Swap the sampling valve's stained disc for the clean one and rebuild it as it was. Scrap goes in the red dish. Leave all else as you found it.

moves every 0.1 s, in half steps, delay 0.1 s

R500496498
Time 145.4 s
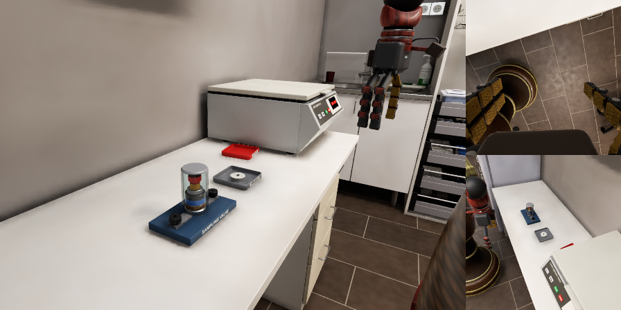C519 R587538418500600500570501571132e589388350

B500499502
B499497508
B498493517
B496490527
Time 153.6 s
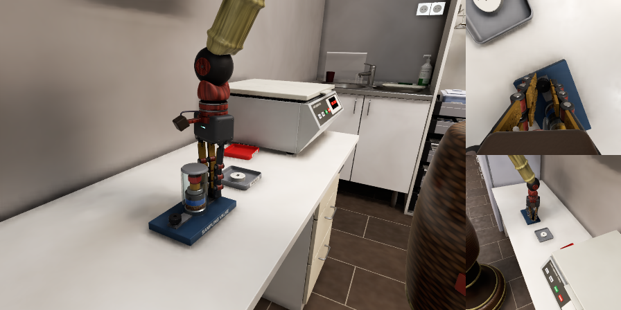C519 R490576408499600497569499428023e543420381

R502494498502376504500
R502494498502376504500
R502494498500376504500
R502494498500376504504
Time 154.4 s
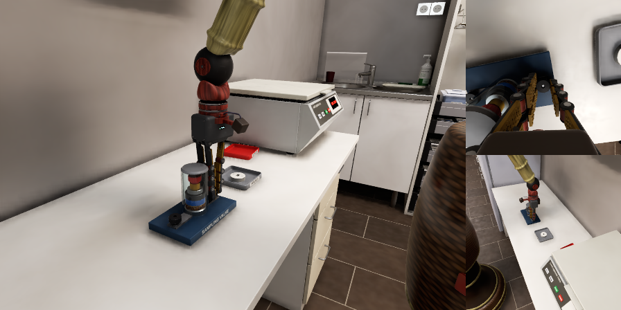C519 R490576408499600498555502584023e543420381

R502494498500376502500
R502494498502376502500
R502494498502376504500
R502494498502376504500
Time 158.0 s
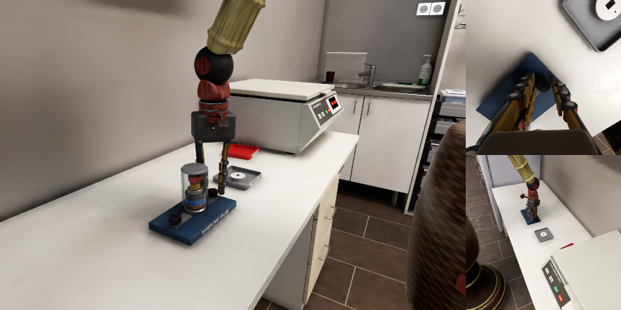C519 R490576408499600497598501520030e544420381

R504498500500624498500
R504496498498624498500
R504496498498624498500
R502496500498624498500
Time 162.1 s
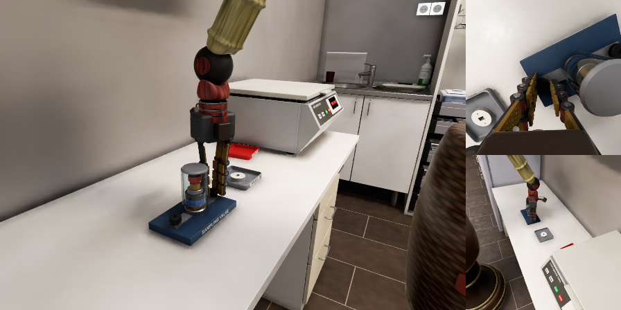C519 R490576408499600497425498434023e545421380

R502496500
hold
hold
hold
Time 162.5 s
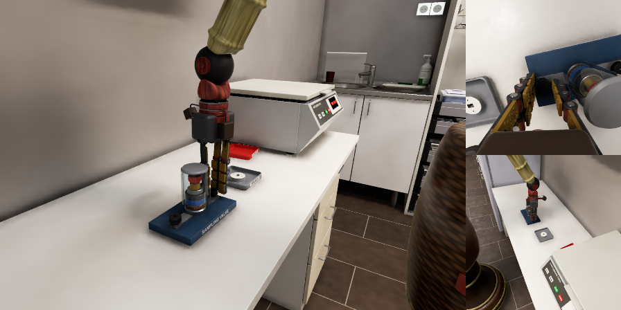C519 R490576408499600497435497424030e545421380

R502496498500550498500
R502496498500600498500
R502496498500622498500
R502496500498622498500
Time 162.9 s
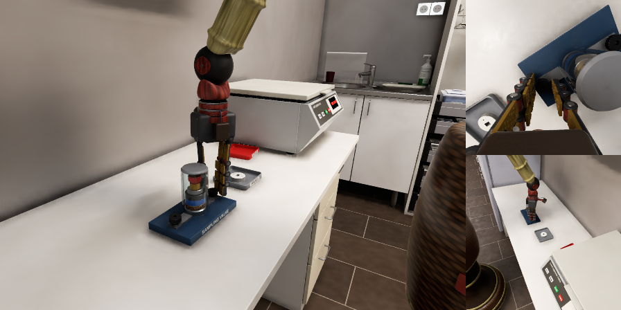C519 R490576408499600498408498460030e545421380

R502496500498624498500
R504496500498624498500
R502496500500624498500
R502496500500624498500
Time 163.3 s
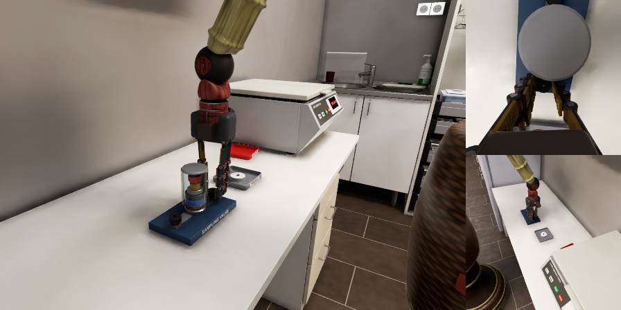C519 R490576408498600498412500547030e545421380

R502496498498624498500
R502496498498624498500
R502496500498624498500
R504498500498624498500
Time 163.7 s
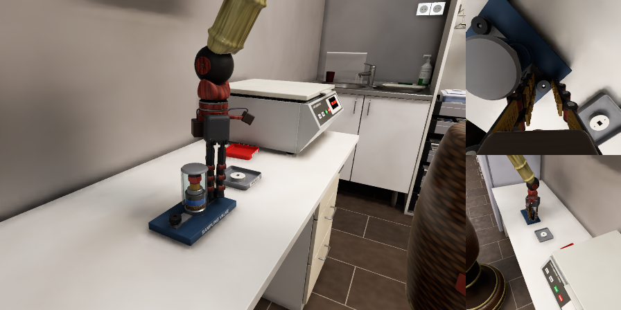C519 R490576408499600498481502598030e544420380

R504496500498624498500
R502496500498622498500
R502496500498622498500
R502496498498624498500
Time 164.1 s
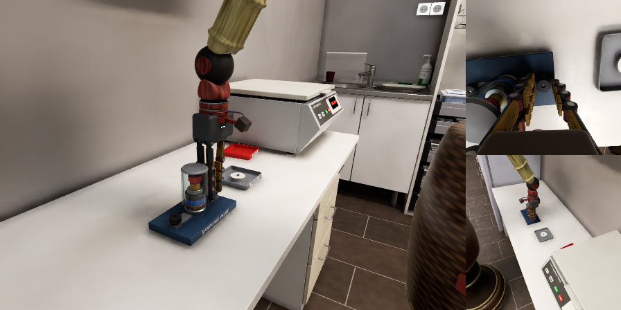C519 R490576408498600498564503576030e544420380

R502496498498624498500
R502496498498624498500
R504496500498624498500
R504496500498624498500
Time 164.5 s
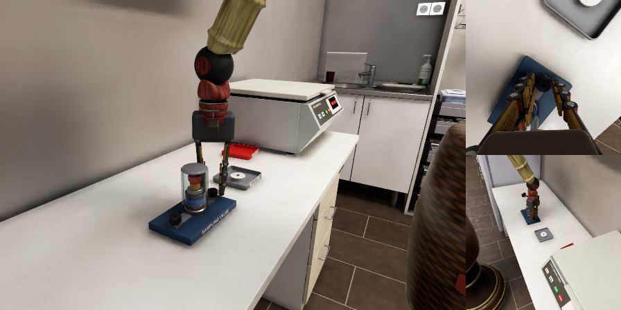C519 R490576408499600498600501497030e544420380

R502496500498624498500
R502496500498624498500
R502496498498624498500
R502496498498624498488
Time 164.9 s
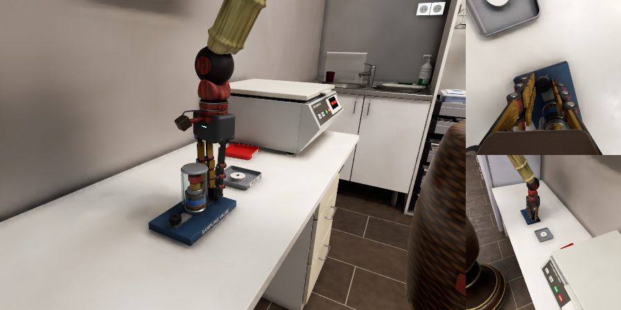C519 R490576408499600498560499420030e544420381

R502496498500624496500
R502496500500614496500
R502496500500574500500
R502496500
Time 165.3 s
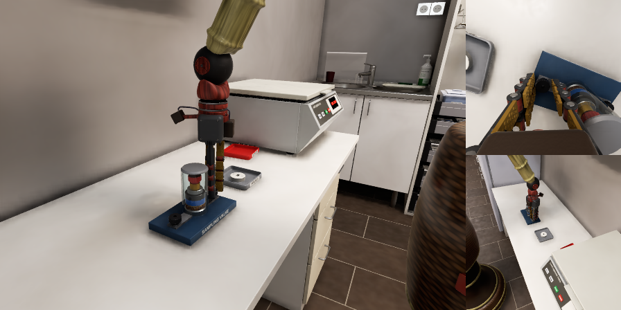C519 R490576408499600498482498402028e544420380

hold
R502496500500500500500
hold
hold
R502496500500450500500
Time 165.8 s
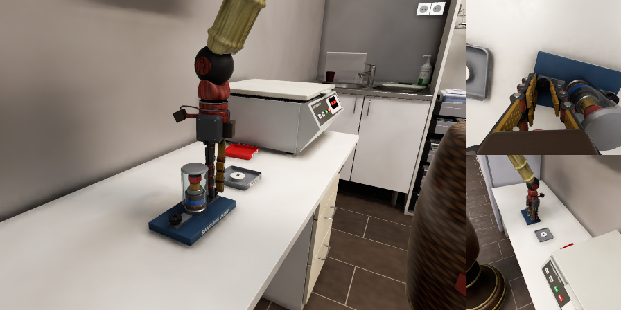C519 R490576408499600498476498403023e544420381

R502496500500400502500
R502496498502378502500
R502496498502378504500
R502496498502376504500
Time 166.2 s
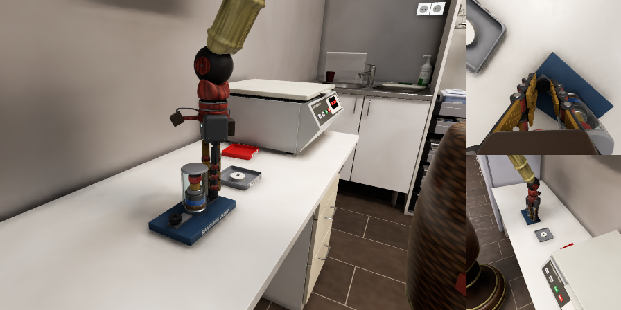C519 R490576408499600498532498405023e544420381

R502496498500376504500
R502496498502376502500
R502496498502376504500
R502496498500376504500
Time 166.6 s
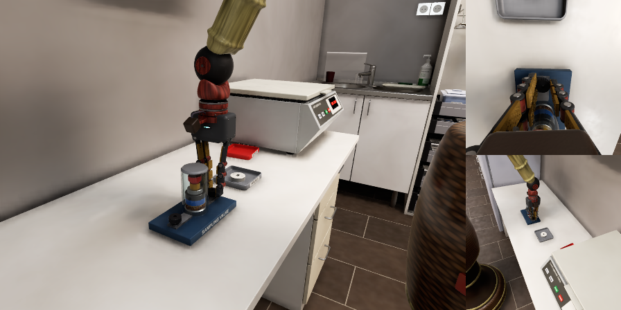C519 R490576408499600498594500465023e544420380

R502496498500376504500
R502496498502376504500
R502496498502376504500
R502496498500376502500
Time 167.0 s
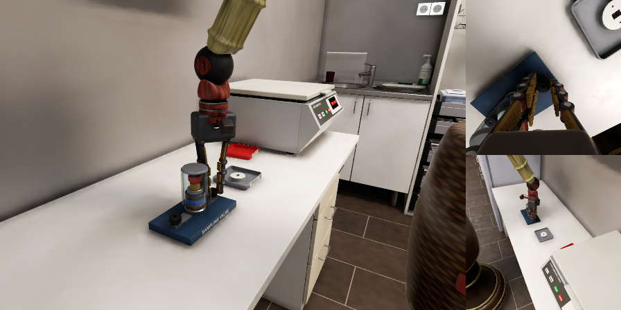C519 R490576408499600498586502551023e544420380

R502496498500376502500
R502494498500376502500
R502494496500376504500
R502494496500376504500
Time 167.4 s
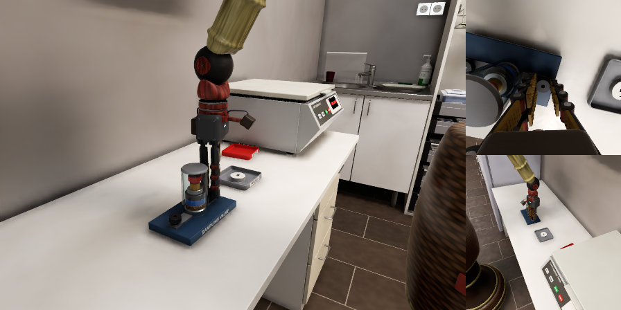C519 R490576408499600498514502599023e544421380

R504494496502376504500
R504494498502376502500
R504496498502376502500
R504496498500376502500
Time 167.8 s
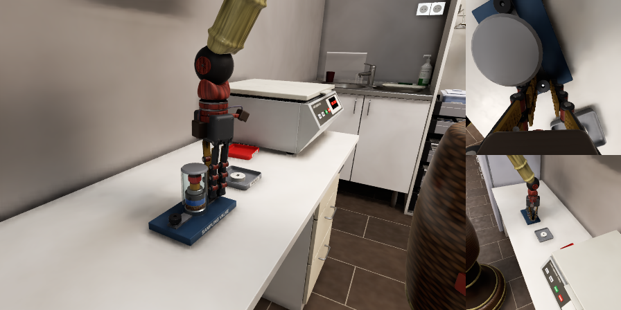C519 R490576408499600498431501573023e545421380

R504496498500376504500
R504496498502376504500
R504496498502376504510
R504496498502376502507
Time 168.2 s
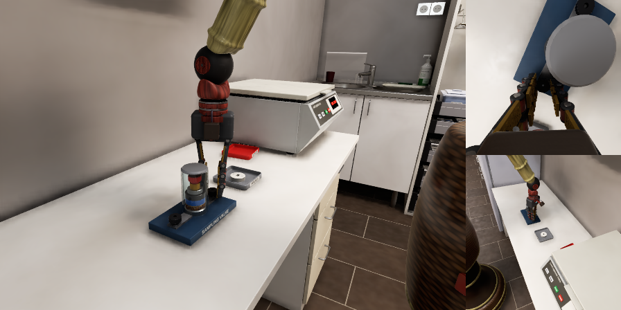C519 R490576408499600498400499492023e545421380

R504496498502384502500
R504496498500426502500
R504496498500472502500
hold
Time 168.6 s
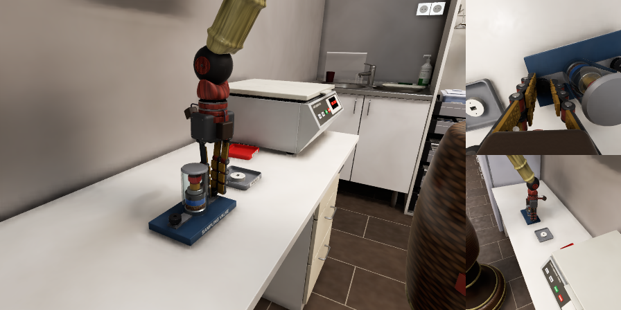C519 R490576407499600498433498425028e545421380

R502496500
hold
hold
R502496500498550500500
R502496500498600498500
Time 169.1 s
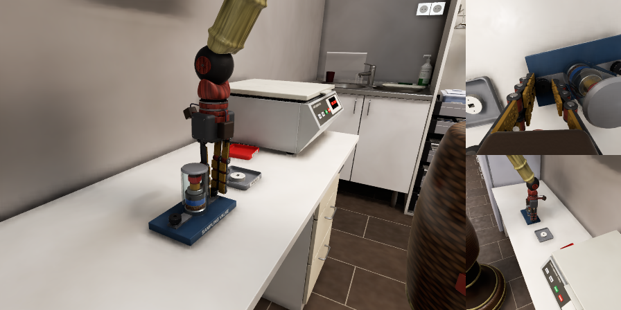C519 R490576408499600498435498424030e545421380

R502496500498622498500
R502496498500622498500
R502496500500624498500
R500496500498624498500
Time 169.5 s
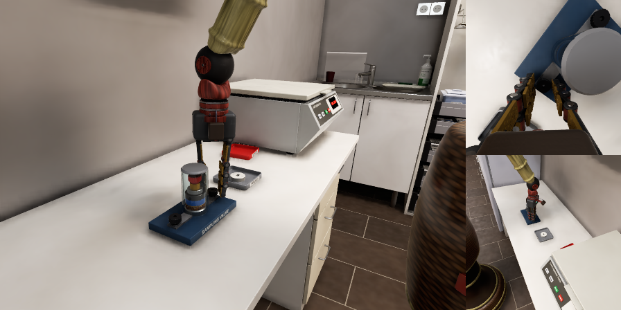C519 R490576408499600498400498493030e545421380

R502496500498624498500
R502496500498624498500
R502496498498624498500
R502496500498624498500
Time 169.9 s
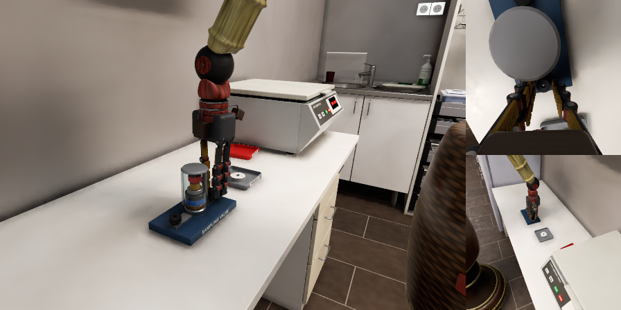C519 R490576408498600498432501573030e545421380

R502496500498622496500
R502496500498622496500
R502498498498624498500
R504498498500624498500
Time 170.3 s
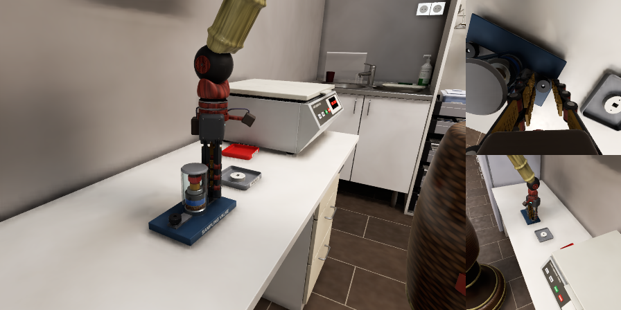C519 R489576408499600498514503599030e545421380

R504496500500624498500
R502494500498624498500
R502496500498624498500
R502496500498624498500
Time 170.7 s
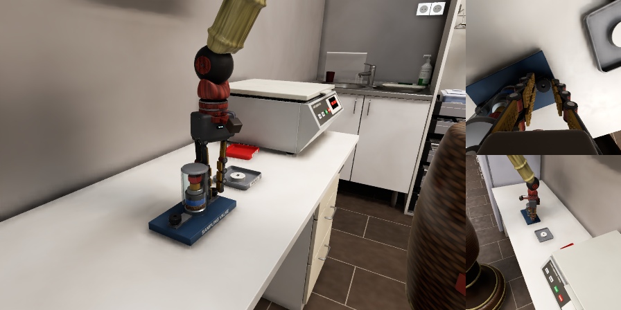C519 R490576408499600498586502551030e545420380

R502496498498624498500
R502496498498624498500
R504496498498624498500
R504496500500624498500
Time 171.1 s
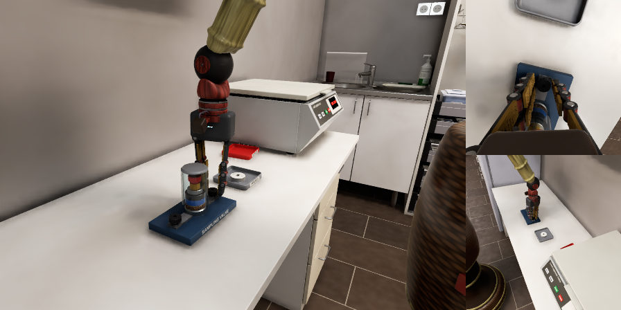C519 R489576408499600498593500464030e544420380

R502496500500624498500
R502498498498622498488
R502498498498622498500
R502496500498616498500
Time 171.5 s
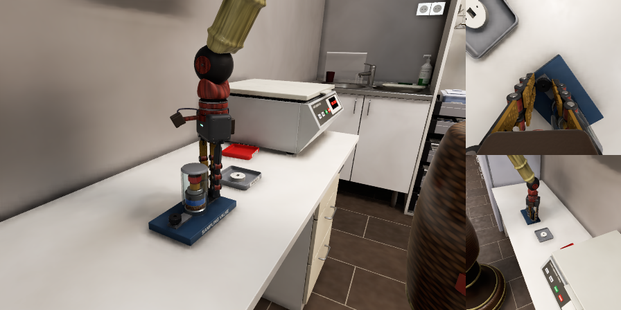C519 R490576408499600498531498405030e544420380

R502494500500574498500
R504496500500530500500
R502496498
hold
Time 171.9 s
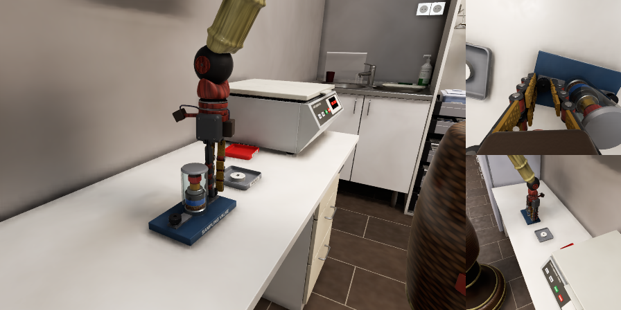C519 R490576408499600498476497403024e544420380

hold
hold
R502496500500450500500
R502496500502400502500
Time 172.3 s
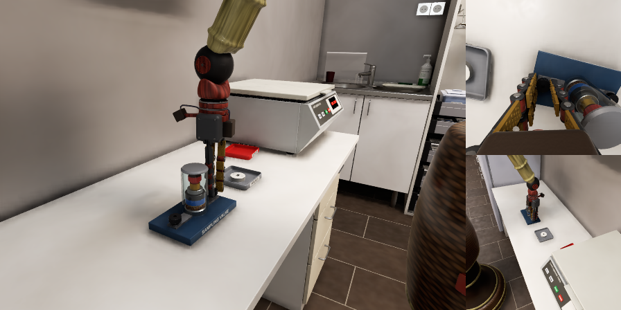C519 R490576408499600498479497402023e544420380

R502496500502378504500
R502496500502376504500
R502496500502376502500
R502496500502376502500
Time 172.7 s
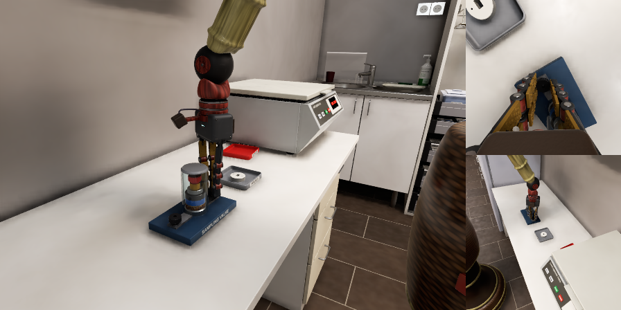C519 R490576408499600498561499421023e544420380

R502496498502376504500
R502496498500376504500
R502496498500376504500
R502496498500376504500
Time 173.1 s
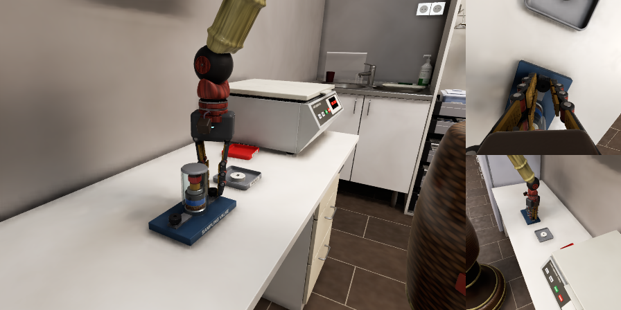C519 R490576408499600498600501498023e544420380

R502496498502376504500
R502496498502376504500
R502496498500376504500
R502496498500376502500
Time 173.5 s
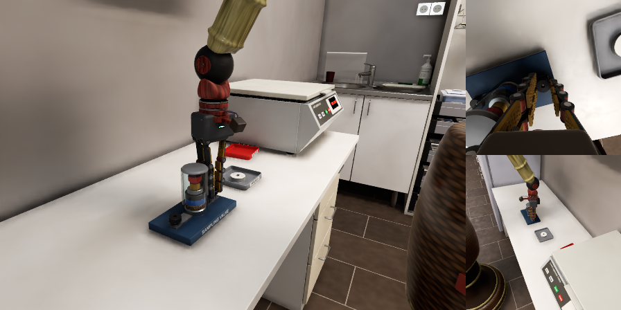C519 R490576408499600498564502577023e545420380

R502496498500376502500
R502496498500376504500
R502498498502376504500
R502498498502376504500
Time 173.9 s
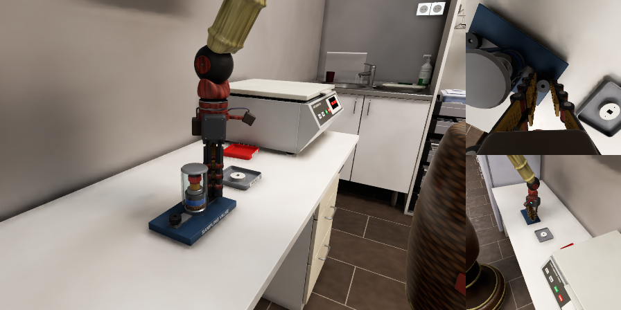C519 R490576408499600498480502598023e545421380

R502498498502376502500
R502498498502376502500
R504498498502376504500
R504498498502376504500
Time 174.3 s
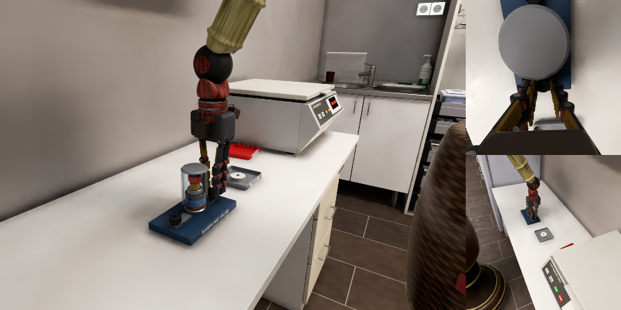C519 R490575408499600498411500546023e545421380

R504498498502378504500
R504498498502376502510
R504498498500376502507
R504498498500384504500
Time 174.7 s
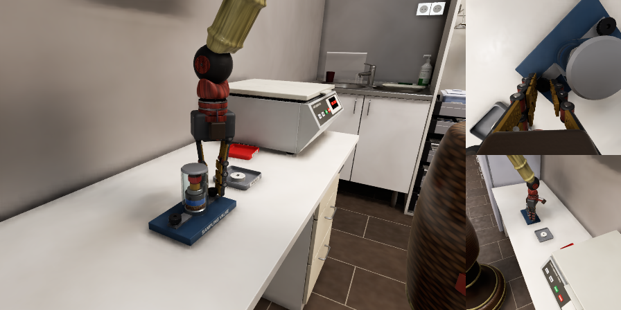C519 R490575408499600498409499459023e545421380

R504498498500426504500
hold
R502496500500496500500
hold
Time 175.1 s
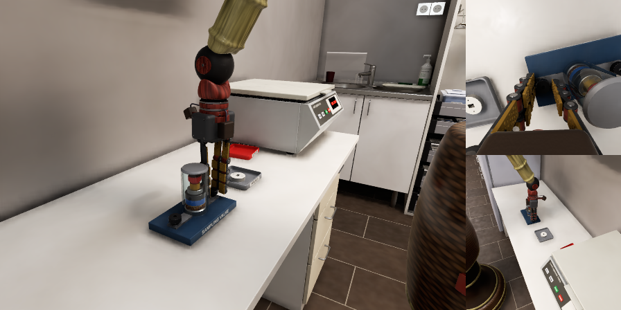C519 R490576407499600498435497424030e545421380

hold
hold
R502496500500550500500
R502496500500598498500
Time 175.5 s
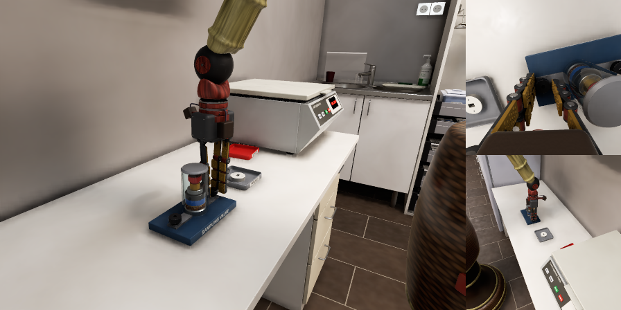C519 R490576408499600498433498426030e545421380

R502496498498622498500
R502496498498624498500
R502496500498624498500
R502496500500624498500
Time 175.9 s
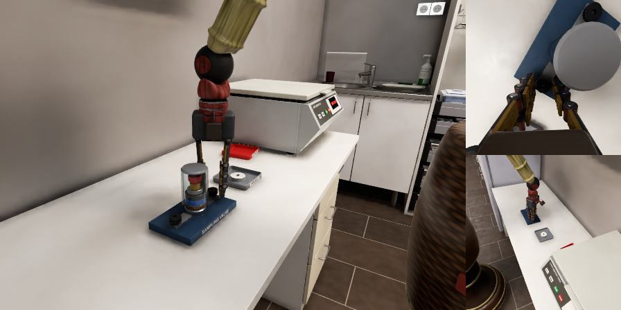C519 R490576408499600497400499504030e545421380

R502498500500624498500
R502496498498624498500
R502496500498624498500
R502496500498624498500
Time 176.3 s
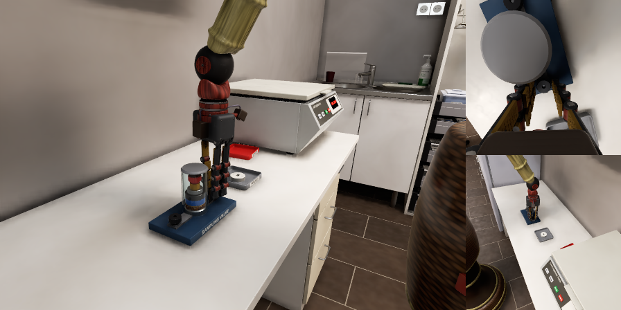C519 R490576408499600498441501580030e545421380

R502496500498622498500
R502496500498622498500
R502496500498624498500
R504496498498624496500
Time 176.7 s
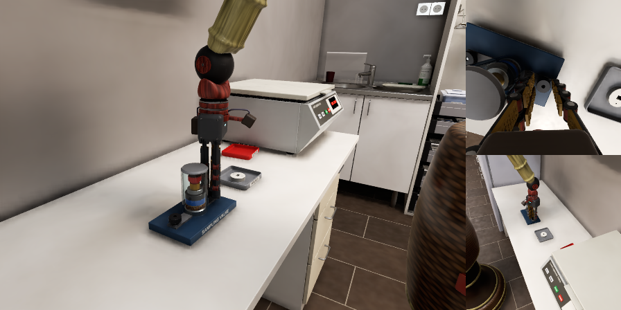C519 R490576408498600498525503597030e545421380

R504496498498624496500
R502498498500624498500
R502498500500624498500
R502496500498624498500
